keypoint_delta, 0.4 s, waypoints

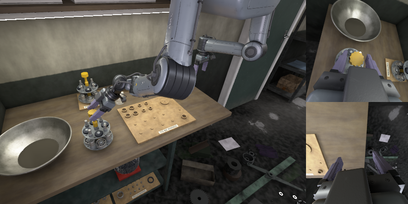R 360 517 1098, 0 100 0, 77 0 64, 94. L -262 508 584, -71 69 -17, -38 -17 91, 57. Base. Camera 1519, 2 60 80, 100 -4 0

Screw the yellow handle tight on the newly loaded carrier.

R500500500 L460479500557555487597549510 B500500500
